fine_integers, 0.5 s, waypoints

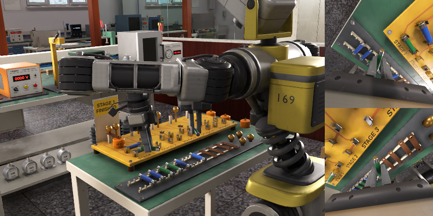R 319 -13 85, -15 10 -98, -55 -83 0, 12. L 318 204 85, -15 -9 -98, 57 -82 -1, 12. Base. Camera -460 820 483, 73 -63 -27, -66 -75 -3
31891,-1314,8476,-29475,8879,2652,1243,31821,20381,8484,29438,9173,-2610,1244,0,0,0

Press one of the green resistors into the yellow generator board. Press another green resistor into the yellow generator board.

38421,-11395,8717,-24432,17898,2207,25,38289,9836,8707,24248,18162,-2164,36,2,-2,1
